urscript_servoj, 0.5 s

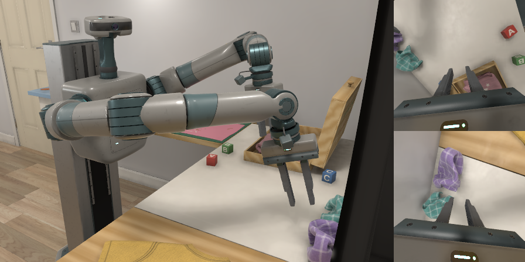R joints 106 19 -102 66 -81 75 -55, 804 -104 88, 27 10 -96, -94 -20 -29, 37. L joints 120 31 -103 100 -74 85 -47, 621 138 158, 17 0 -98, -91 39 -16, 40. Torso joints 467. Base. Camera 980 -897 549, -49 80 -33, 85 52 -1
servoj([1.8477, 0.3322, -1.7765, 1.1563, -1.4171, 1.3075, -0.9676]) # right
rq_move(181) # right
servoj([2.0965, 0.5400, -1.7977, 1.7448, -1.2881, 1.4804, -0.8137]) # left
rq_move(176) # left
set_torso([0.467])
set_base([0.000, 0.000, 0.0000])

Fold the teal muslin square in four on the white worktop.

servoj([1.7745, 0.2604, -1.7649, 1.0501, -1.4601, 1.2224, -1.1840]) # right
servoj([2.1011, 0.5537, -1.7960, 1.7575, -1.2562, 1.4932, -0.7586]) # left
